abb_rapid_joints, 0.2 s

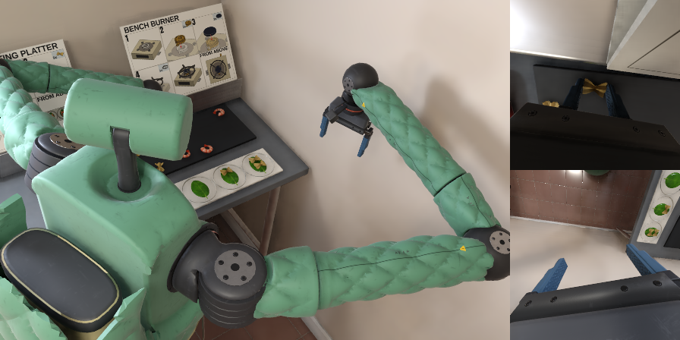R joints 93 48 -78 116 -83 102 -111, 679 -176 415, 0 0 -100, 0 100 0, 110. L joints 61 74 -85 106 70 -71 -80, 661 545 26, 5 9 -99, 90 -43 0, 41. Torso joints 807. Base. Camera -382 -510 1365, 61 34 -71, 57 -81 10
T_ROB_R: MoveAbsJ [92.7,48.1,-78.1,116.0,-82.6,101.6,-111.1], vmax, fine, tool0;
T_ROB_R: g_MoveTo 110.0;
T_ROB_L: MoveAbsJ [61.4,74.2,-84.7,105.7,69.5,-71.3,-79.9], vmax, fine, tool0;
T_ROB_L: g_MoveTo 41.2;
Set_torso [806.9];
Set_base [0.0,0.0,0.0];

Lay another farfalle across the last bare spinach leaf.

T_ROB_L: MoveAbsJ [61.8,74.6,-84.3,106.3,69.9,-72.1,-80.0], vmax, fine, tool0;
T_ROB_L: g_MoveTo 36.3;
Set_base [0.1,0.1,0.0];
